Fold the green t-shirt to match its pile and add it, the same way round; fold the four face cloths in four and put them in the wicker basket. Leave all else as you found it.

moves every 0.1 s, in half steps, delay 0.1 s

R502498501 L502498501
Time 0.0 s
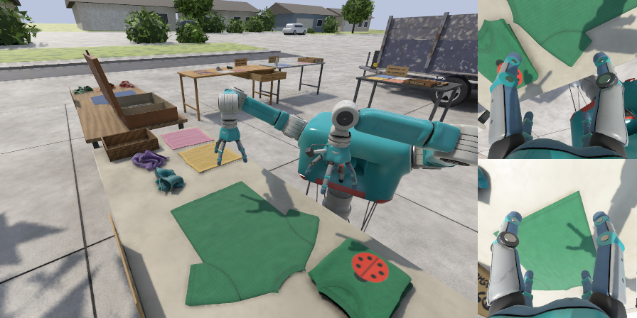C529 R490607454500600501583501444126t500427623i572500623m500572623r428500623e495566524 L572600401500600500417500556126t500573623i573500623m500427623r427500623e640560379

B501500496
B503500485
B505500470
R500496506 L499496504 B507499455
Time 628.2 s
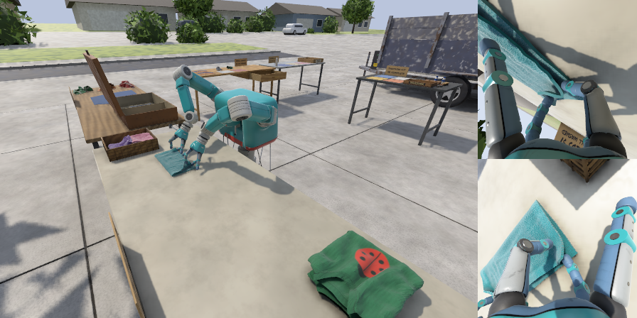C529 R401651560449579465565562545024t500482623i595500610m500519623r404500608e412553623 L431651517449579465565562544019t500517622i594500611m500484622r408500612e500569492

R524494515506500490500 L521492515508500491500t500494497i495500504m500510495r505500504
R533490523510500485500 L533488523510500485500t500499500i496500503m500501500r505500504
R536490525511500483500e508480512 L538490527511500483500t500501501m500498502r505500504e510478506
R535488524513500482500 L535488524511500483500t500502501m500497502r502500502
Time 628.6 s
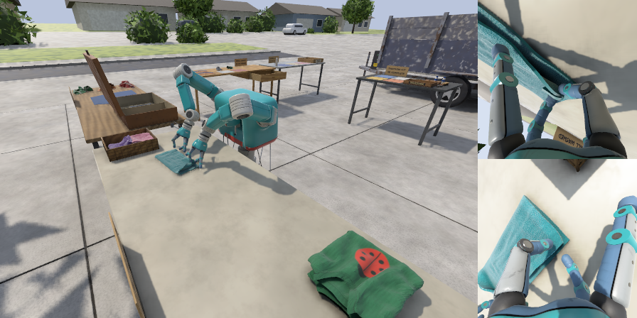C529 R406650564456585469570553548024t500482623i596500609m500519623r404500608e412551625 L437650520456584470570554548006t500512620i586500617m500493618r411500615e502567492

R530482520513500482500 L529482519513498482500t500502501i503500498m500496502r500500499
R521474515511500483500 L521474515513500482500t500501501i505500497m500497502r498500498
R514466512511500483500 L517466511511500483500t500501501i506500496m500497502r496500497
R510468506510500488500 L511468509509500486500t500501501i505500496r494500495
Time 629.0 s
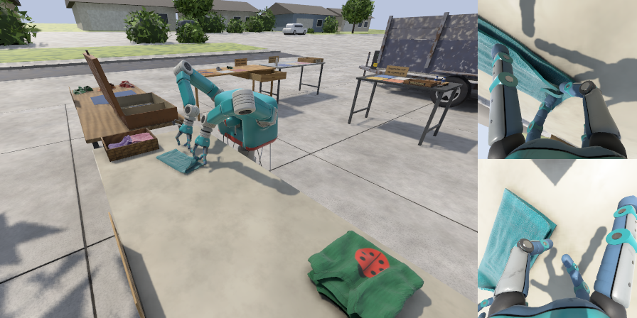C529 R412647568468592478576539552024t500482623i596500609m500519623r404500608e412548629 L442646524468592478576539552012t500514622i587500616m500489621r414500617e505562493

R506484505505500494500 Lt500504502m500494502r493500495
Lt500504501i505500496
Li506500495m500495501
Lr497500497
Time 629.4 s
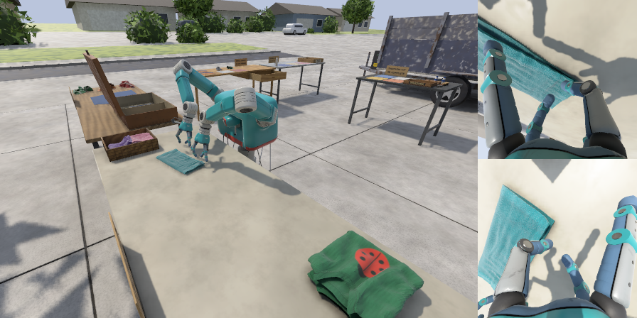C529 R413644568472594481577534554024t500482623i596500609m500519623r404500608e411547632 L443643525472594480578534553020t500517623i593500612m500484623r409500613e507560493

Lr497500497
Lr497500497
R500498500 Lr495500495
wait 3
R500496500500502500500t500490500m500509500 L504494498502498501500t500508500m500491500
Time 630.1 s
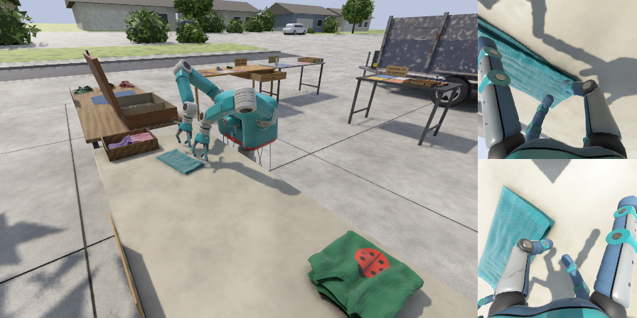C529 R413644568472594481577534553024t500482623i596500609m500519623r404500608e411547632 L443643525472594480577534553023t500518623i596500609m500482623r408500612e507560493

R500494500500504500500t500489500m500511500 L508492496t500517500m500483500
R498490499500506497500 L516486493502496501500t500524500m500476500
R497488497498510496500 L523482488503494500500t500526500m500473500
R495486496500516494500 L531478485503492500500t500520500m500479500
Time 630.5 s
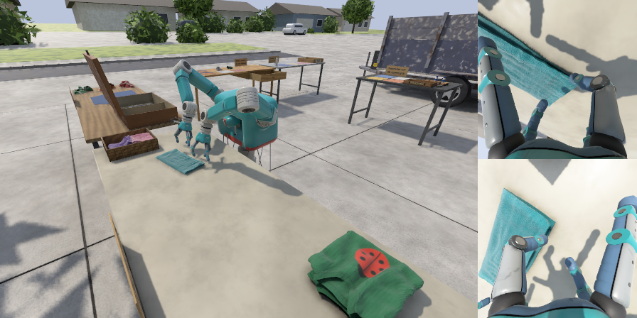C529 R412643568473594482580533550043t500471623i596500609m500528623r404500608e411547632 L446642524472594481576534555060t500538623i596500609m500465624r408500612e509560492

R492482494500518494500 L537474481503490500500t500511500
R491478492499522492500 L541470477506488500500
R489478491499526492500 L543466474507486501500e566488487
R488480490501528490500 L543466474507484501500
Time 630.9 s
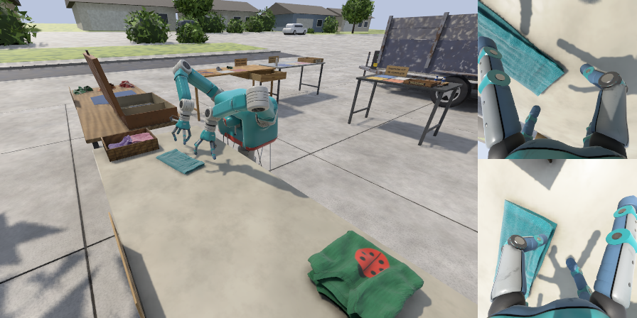C529 R410639566475596485588529537045t500471623i596500609m500529623r404500608e410547633 L454636519473595482571532563091t500552623i596500609m500448623r408500612e519558489

R488482490499528489500 L540468474506484500500
R485486490499530489500 L539470473504480501500
R483490489499530489500 L539468473506478502500
R485494487499530489500 L539468473506476502500
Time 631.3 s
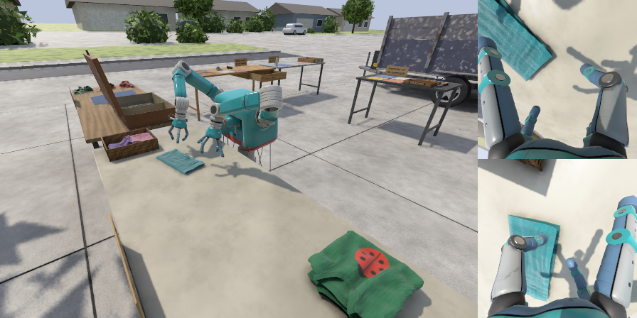C529 R407637564480598490596521516045t500471623i596500609m500529623r404500608e409549633 L462630513475595483561530573091t500552623i596500609m500448623r408500612e533557486

R485498487498530490500 L536470473507476501500
R483500486498530490500 L536470473507478501500
R483500486501530490500 L535470474506478502500
R484500484501530490500 L532470475506478502500
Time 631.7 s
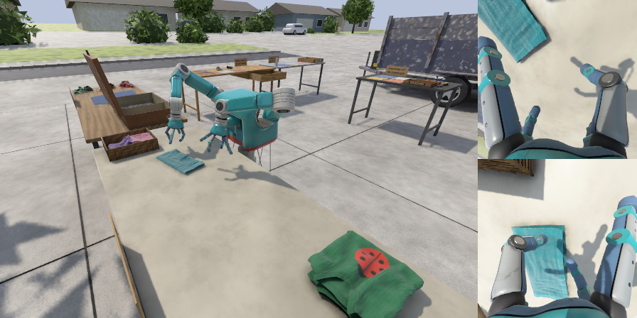C529 R403637561486599493599513493045t500471623i596500609m500529623r404500608e407552631 L470624506476596484547526584091t500552623i596500609m500448623r408500612e546558485

R484502484499530489500 L532470475506478502500
R484502484499530489500 L530470473506476502500
R483502486499530489500 L530472473506476502500
R483504486498530490500 L526474475506480502500
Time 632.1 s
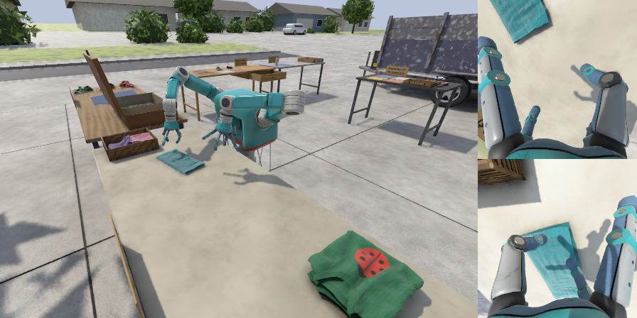C529 R399638557493600495595505471045t500471623i596500609m500529623r404500608e406556627 L477618500477596484531522592091t500552623i596500609m500448623r408500612e557561486

R484506484498530490500 L522478480504482501500
R484510484499530489500 L516482484504486501500
R483516486499530489500 L512484489504488501500
R485524487499528492500 L509490492503492500500
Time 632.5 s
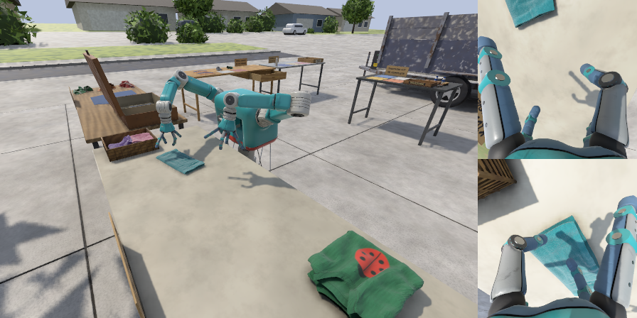C529 R396640554501600495586497449045t500471623i596500609m500529623r404500608e405561625 L481614496478596486519519596091t500552623i596500609m500448623r408500612e563563487

R488528490499526492500 L507494495500496500500
R491532492499522492500
R495532496500516494500 L500496500
R500530500
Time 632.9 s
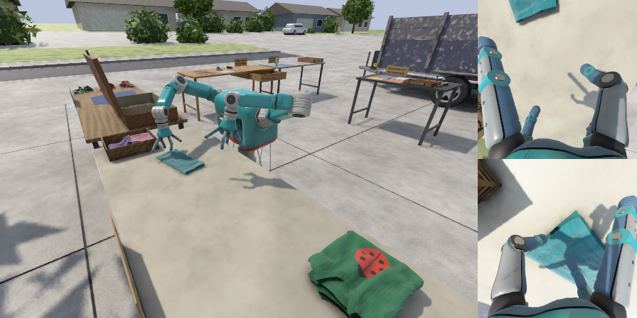C529 R393647552506600495575492434045t500471623i596500609m500529623r404500608e403568622 L482613495478597485516518597091t500552623i596500609m500448623r408500612e564564487

R502528501
R502520501500500500500
R500512500e505502494
R502504501e505498494
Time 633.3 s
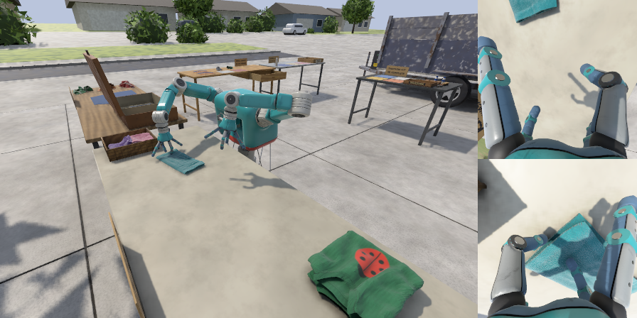C529 R393653552507600494574491433045t500471623i596500609m500529623r404500608e402571621 L482613495478596485516518597091t500552623i596500609m500448623r408500612e564564487

hold
hold
hold
R500500500
R500502500
